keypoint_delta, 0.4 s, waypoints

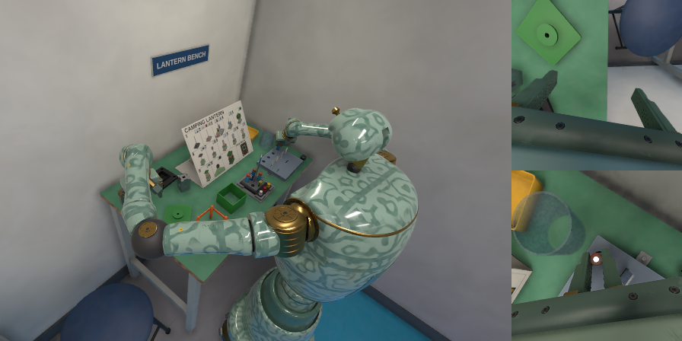R 314 861 1173, -10 88 46, 98 1 18, 16. L -249 777 594, 0 100 1, -76 1 -64, 110. Base. Camera 923, 14 67 73, 98 -20 0

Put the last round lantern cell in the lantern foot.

R496452489507501500494500498 L500500500 B500500500
